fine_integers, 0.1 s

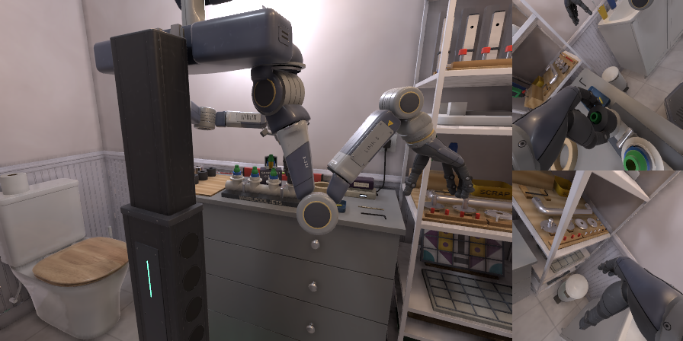R 209 -566 188, 0 1 -100, 50 -87 -1, 96, tips 15 -12 123, 21 106 124, 4 106 125, -13 107 122, -28 104 102. L 444 -124 123, 0 0 -100, 24 97 0, 45, tips 15 -17 124, 24 -77 125, 6 -77 125, -10 -41 57, -22 -41 52. Base. Camera -524 -485 388, 85 47 -24, 48 -88 -1
20904,-56574,18790,-30265,-8119,-15,9600,1495,-1204,12306,2111,10564,12424,395,10633,12532,-1254,10668,12163,-2815,10436,10223,44419,-12375,12313,-3746,-31163,27,4524,1531,-1664,12426,2364,-7719,12532,591,-7657,12530,-986,-4070,5738,-2154,-4086,5196,0,0,0

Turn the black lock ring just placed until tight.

20912,-56569,18780,-30269,-8121,-2,9600,1492,-1201,12307,2112,10562,12425,393,10631,12533,-1256,10666,12164,-2816,10434,10224,44392,-12394,12269,-10303,-29677,-5,3031,1534,-3086,12208,2267,-6960,12432,600,-6936,12376,-989,-4162,5644,-2117,-4094,5179,-22,23,1
